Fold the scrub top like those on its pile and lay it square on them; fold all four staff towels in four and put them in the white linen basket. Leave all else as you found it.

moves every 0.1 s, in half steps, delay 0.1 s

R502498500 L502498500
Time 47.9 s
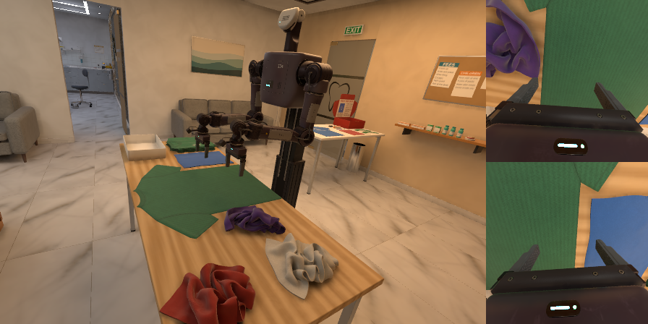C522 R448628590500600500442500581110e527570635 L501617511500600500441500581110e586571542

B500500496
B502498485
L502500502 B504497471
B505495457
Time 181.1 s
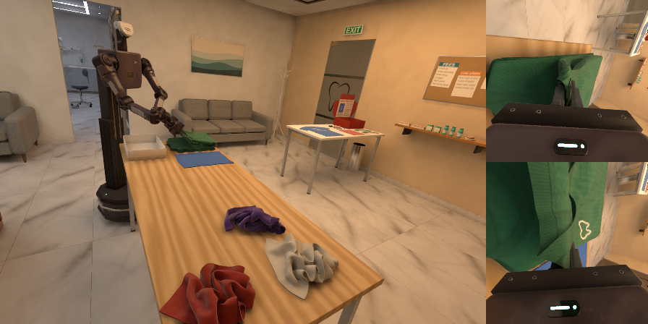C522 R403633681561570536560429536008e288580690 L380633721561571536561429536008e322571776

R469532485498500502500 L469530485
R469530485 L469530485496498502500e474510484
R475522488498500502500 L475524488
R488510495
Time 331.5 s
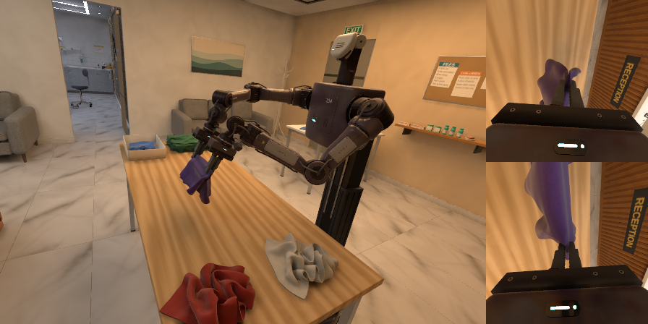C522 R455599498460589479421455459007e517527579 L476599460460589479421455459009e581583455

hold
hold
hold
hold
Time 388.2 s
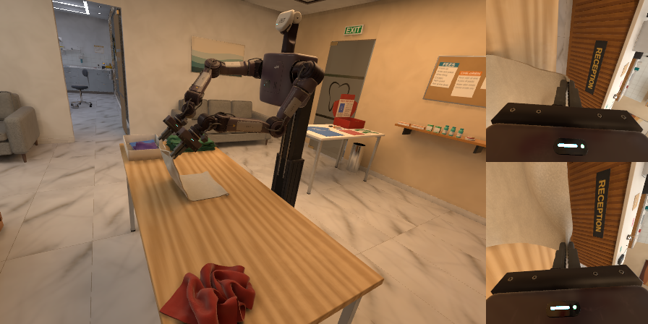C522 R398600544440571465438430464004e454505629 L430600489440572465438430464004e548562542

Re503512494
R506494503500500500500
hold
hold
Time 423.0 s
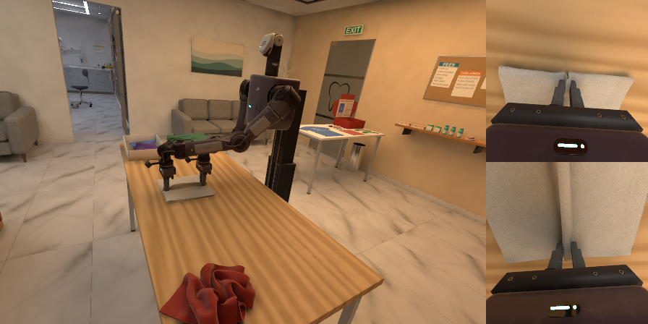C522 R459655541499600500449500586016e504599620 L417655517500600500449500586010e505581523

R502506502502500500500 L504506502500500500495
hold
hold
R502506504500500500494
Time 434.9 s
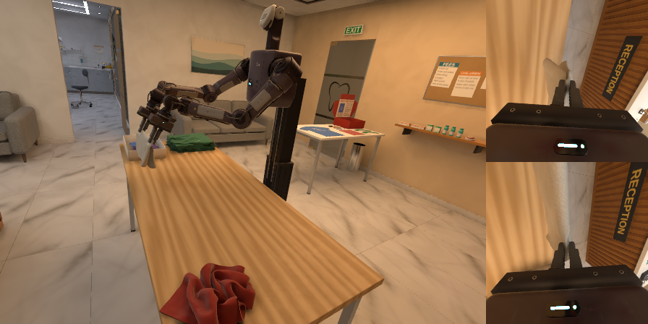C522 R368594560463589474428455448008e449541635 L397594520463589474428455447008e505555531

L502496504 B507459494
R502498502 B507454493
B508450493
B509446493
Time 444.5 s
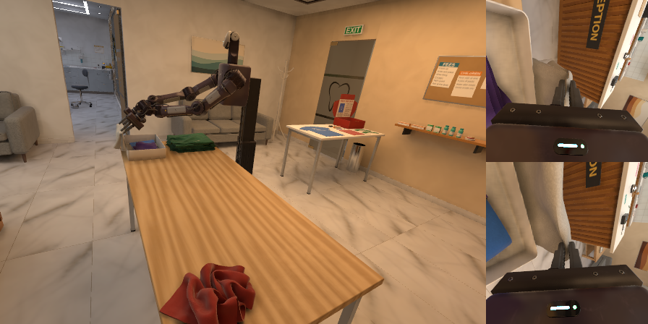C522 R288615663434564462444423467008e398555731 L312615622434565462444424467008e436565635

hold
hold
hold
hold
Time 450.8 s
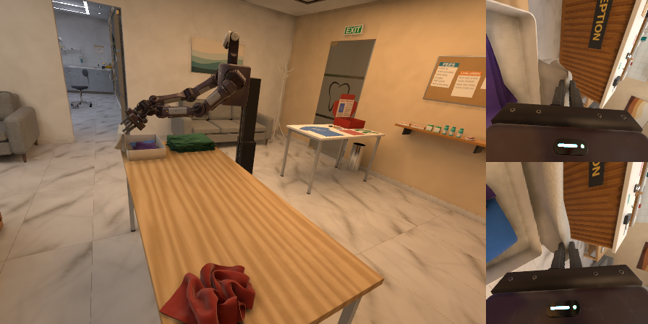C522 R291616666435566463443425466008e400558736 L315617623435567463443425466008e439569635

R543516526503500492500 L542516522503500494500
R542518524505500493500 L542520520503500492500
R542520522505500491500 L544520520505500491500
R544522522505500490500 L546522522505500490500
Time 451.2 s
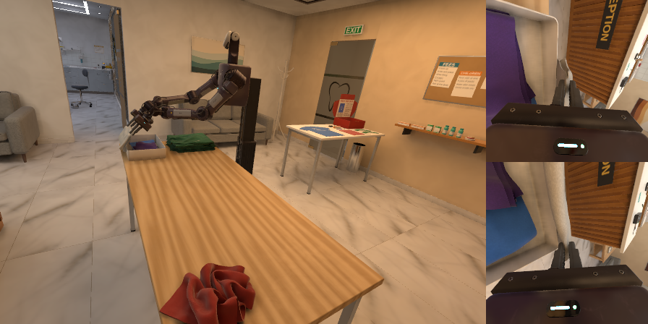C522 R301621672440572465438430464008e404564746 L325621630440572465438430464008e447575636

R544524526507500489500 L546524524505500490500
R546524526507500489500 L546526524507500489500
R546528524507500489500 L546528524507498487500e514510503
R546532522507500489500 L544530524507500487500e512508503
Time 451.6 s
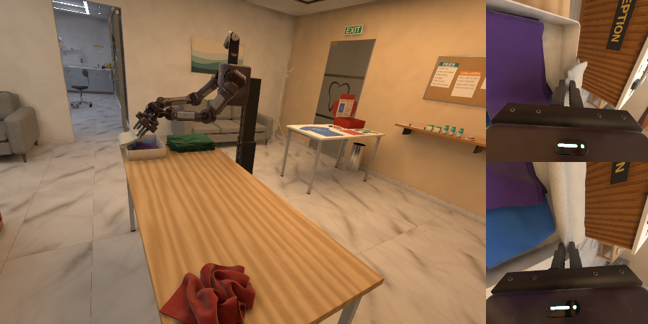C522 R310626678445578469433437461008e408567751 L335626635445577469433437461008e452579637

R542534524505500490500 L542536522507500487500e514508503
R542536522505500490500 L542538520507500489500e514508497
R540538521507500487500 L542540520507500489500e514508497
R538538519507500487500 L538538517507500489500e510504505
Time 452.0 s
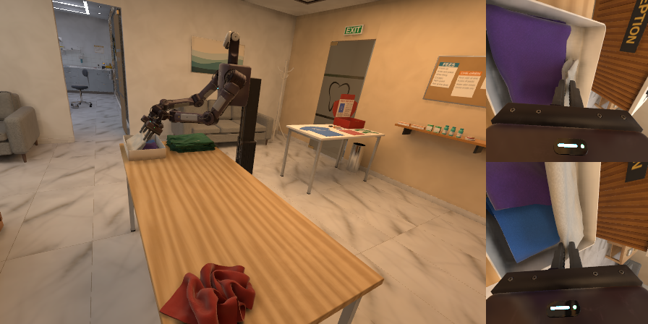C522 R318633682451582471429443459008e411569754 L342634640451582472429443459008e455581637

R532536517507500489500 L531536515507500489500e506502503
R525532514507500491500 L525532514505500490500e502502498
R521526510505500491500 L521528510505500490500e498500502
R519522506505500491500 L517522507505500491500
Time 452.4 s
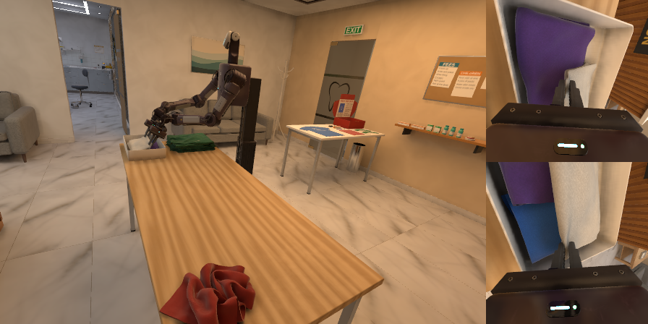C522 R325642686458588476424452456008e413571755 L349643644458587476424451456008e458582637

R510512503 L512512503
R506504501 L508504501502500498500
hold
hold
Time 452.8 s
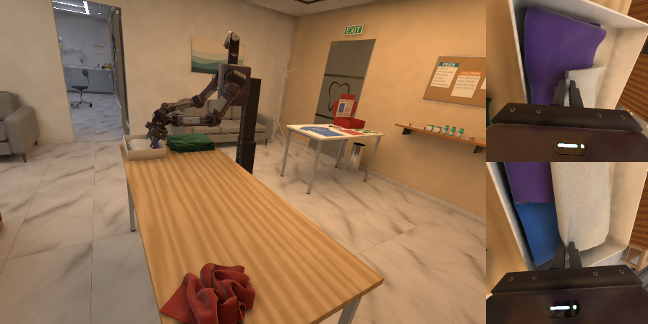C522 R327645687461589477423455455008e413571754 L351645645460589477423454455008e459582637

L502498498
hold
R500498500
R498500500
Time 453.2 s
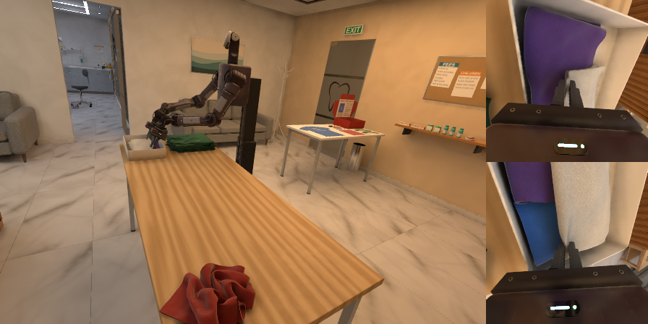C522 R326645687461589477423455455008e413571754 L351645645460589477423454455008e458582637

hold
hold
R504496500500500500514 L506498497500500498514
L506498499500500500500
R504498502
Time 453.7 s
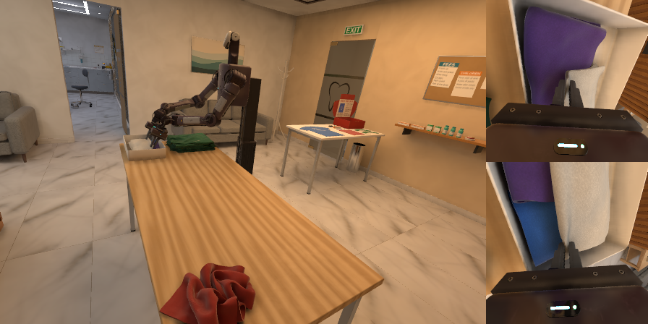C522 R326645687461589477423454455008e412571754 L351645645460589477423454455008e458582637

L504498500
R504496500 L504496498
R504492500 L504492500
R508482501502500496500 L508484501502500496500
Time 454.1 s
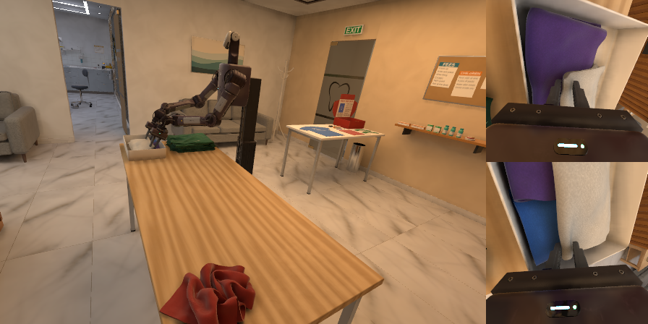C522 R326645687461589477423455455022e413571754 L351645645460589477423454455022e459583637

R514472505505500491500 L512472505505500491500
R519458506507500489500 L517458509507500489500
R519454508505500491500 L521454508505500491500
R512468505504500496500e509510483 L514468505504500496500
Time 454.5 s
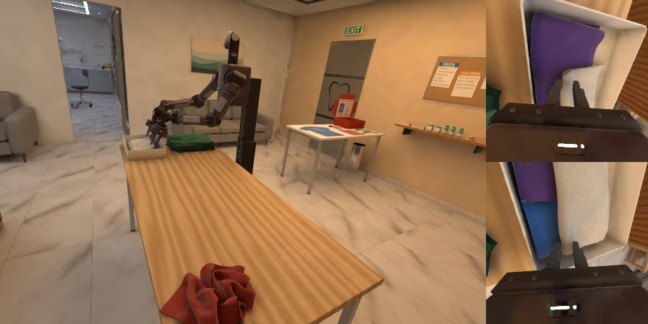C522 R329640688465592480421460454022e412570754 L353639646465592480421460454022e459583637

R506488501502500498500e523526470
Re529530465
Re529526467
Re531522467
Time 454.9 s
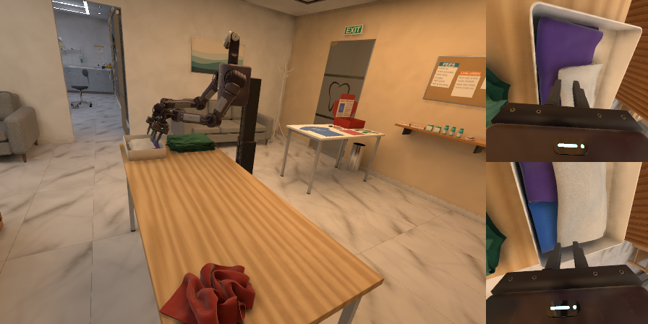C522 R330636689468593481420463453022e416575750 L355636647467593482420462454022e459583636

Re529520467
Re527518467
Re525516468
R504496500500502500518e523512468 L502496498500500500518
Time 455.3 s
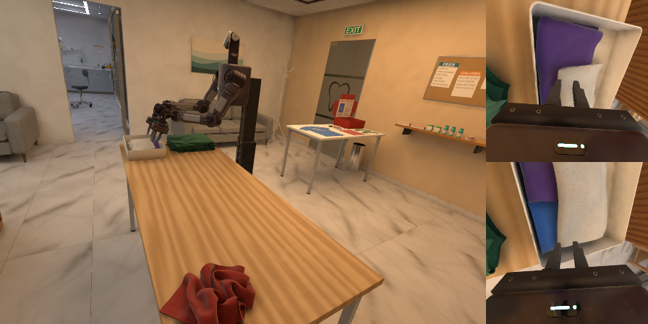C522 R330636689468593481420463453022e424580743 L355636647467593482420462453022e459582636

R508472497500506498500e517508470 L508472495498506498500
R513444491500512496500e512504473 L517444490497514494500
R519432484500518496500 L521434486499516494500
R524438480499518494500 L522438480499518494500
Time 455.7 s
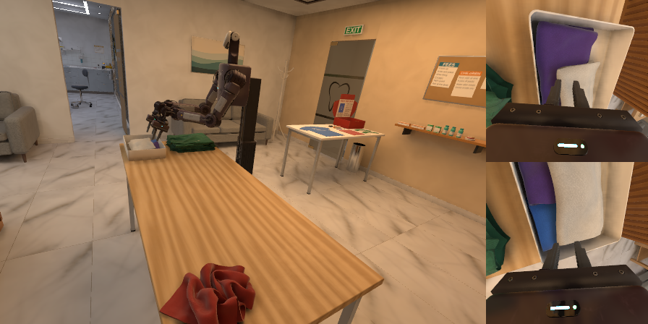C522 R332628688469593482416464459040e429583735 L357628645468593483416464459033e460583631

R524454480500518496500 L518454478495524494500
R522470482500518496500 L512472479493530495500
R523480484498518496500 L510482481494532497500
R523482484498518496500 L508482481492532497500
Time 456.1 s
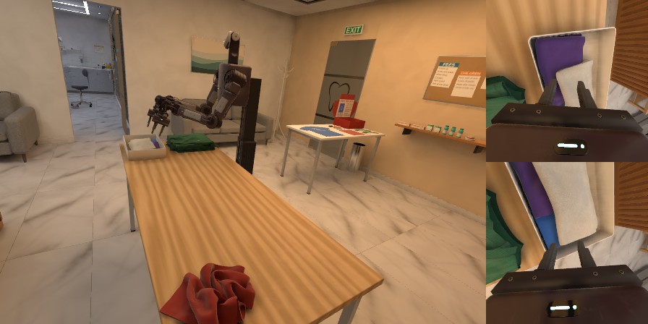C522 R336619684470594486410467471040e431583732 L360619641469594486409466478040e463584627

R525484484500518498500 L508482479492534497500
R527484484500518498500 L506484477492534497500
R527486484498518496500 L504486480492532497500
R527486484498516496500 L502486478492532497500
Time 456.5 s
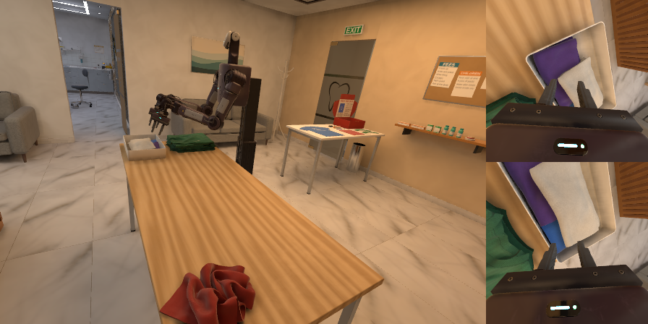C522 R342616680470595489406469485040e433584732 L361616636468594488405468504040e465585626

R527488484500516496500 L500488478492534497500
R529490483500518498500 L498490478494534497500
R529490483498518498500 L496490476494532497500
R529492485498518496500 L494490474492532497500
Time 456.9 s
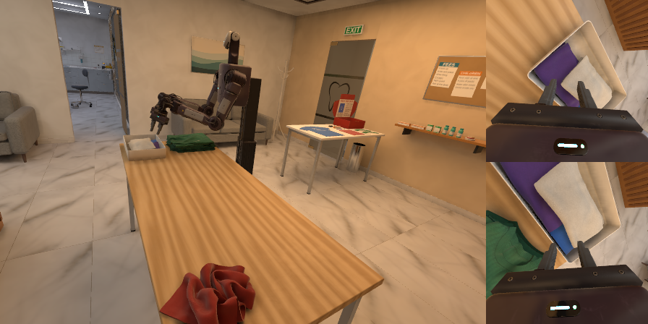C522 R347614676471595492404471497040e434584732 L360614631467594491409471529040e465585628

R531492483498518496500 L492490475492534497500
R531494483500518496500 L490492475492534497500
R531494483500518498500 L488496473492532497500
R533494483498518498500 L485496471492532497500
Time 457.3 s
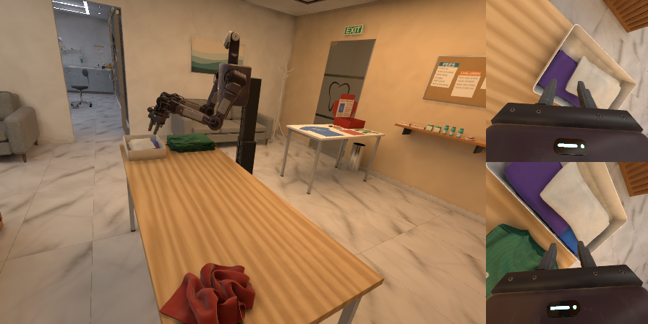C522 R353613673472596495404473510040e435585732 L358612626468594493417476551040e464584629

R535496483498518496500 L481494472492534497500
R533498483498516496500 L481496472492532497500
R523498488500510498500 L488498481496522498500
L497498494
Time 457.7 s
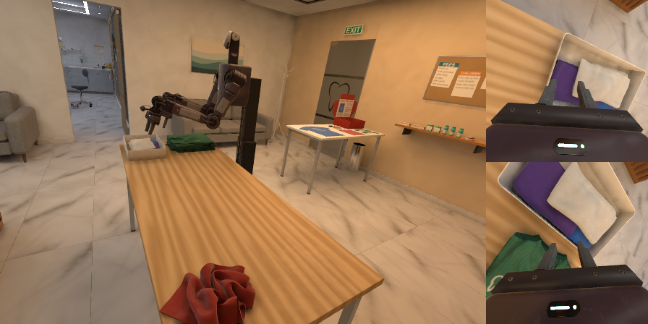C522 R359612669474596497406475523040e436585732 L354612620469595495432481571040e459582629

hold
hold
hold
hold
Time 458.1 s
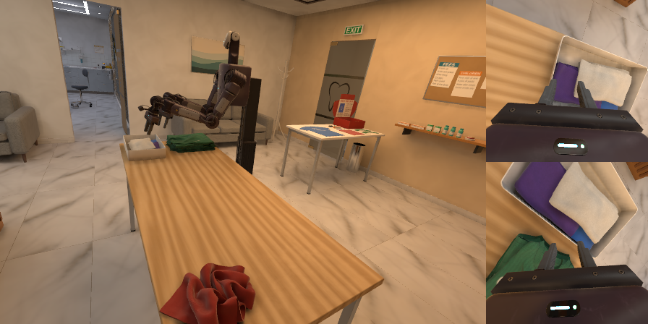C522 R360612669474597498406475524040e435585732 L354612619469595496435482574040e458582630

hold
L500500502
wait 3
B500501500
B499506502
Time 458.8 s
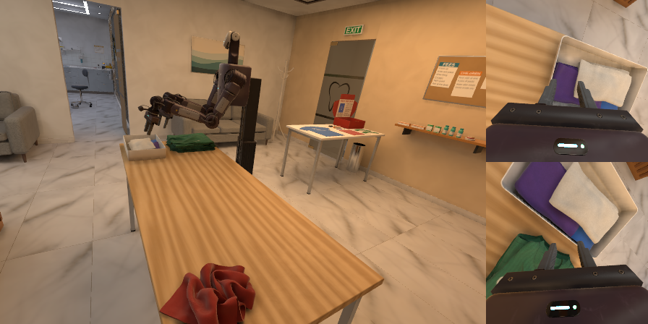C522 R360612669474597498406475524040e436585732 L353612619469595496435482573040e458582630

B497514506
B496522509
B494530512
B493537515
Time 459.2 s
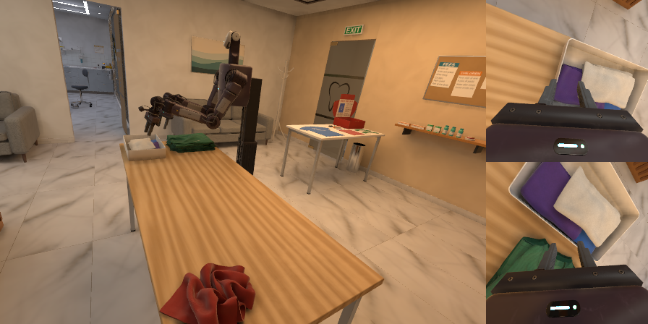C522 R364612660474597497406476522040e439585723 L358612611469595495433482572040e464582621

R504498496500502500500 B491543518
B490549520
B489554522
B488557523
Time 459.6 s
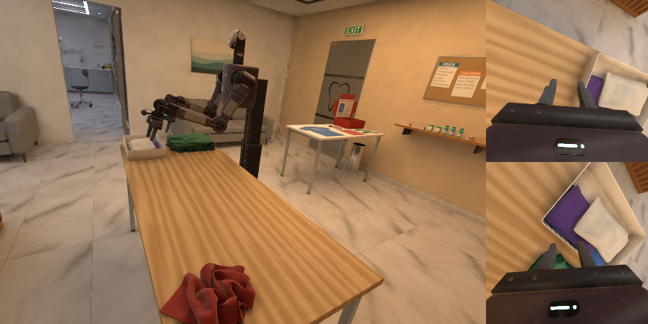C522 R375612635475597495405476518040e447585700 L372612585470595494429482568040e478582600

B487560525
B487562526
B487563526
B487563526
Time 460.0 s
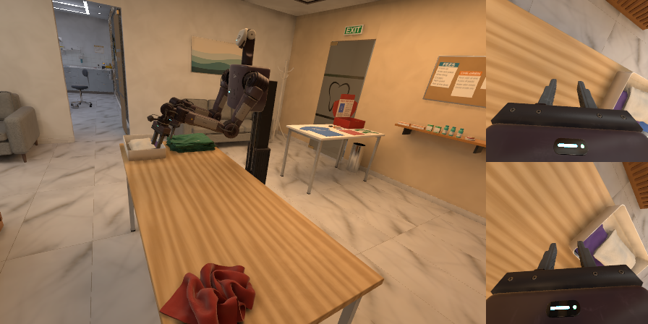C522 R391612606475597494404476511040e456585679 L391612556470595492425482563040e493582581

B487562526
B487560525
B488557523
B489553521
